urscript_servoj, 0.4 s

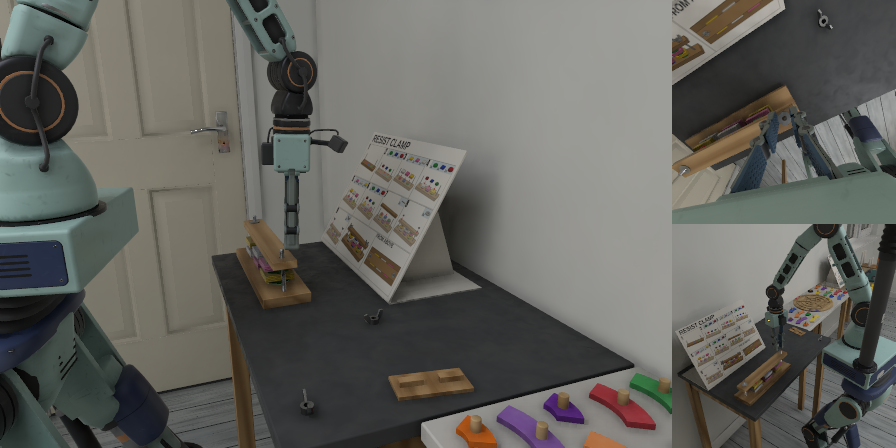R joints -30 24 -3 125 5 33 24, 357 177 125, -5 0 -100, 0 -100 0, 22. Torso joints 380. Base. Camera 355 -714 386, 9 96 -26, 99 -10 -3
servoj([-0.5218, 0.4254, -0.0489, 2.1858, 0.0805, 0.5823, 0.4125])
rq_move(215)
set_torso([0.380])
set_base([0.000, 0.000, 0.0000])

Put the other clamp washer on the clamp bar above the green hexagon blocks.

servoj([-0.4513, 0.5078, -0.0110, 2.0871, 0.1374, 0.7497, 0.3379])
rq_move(224)
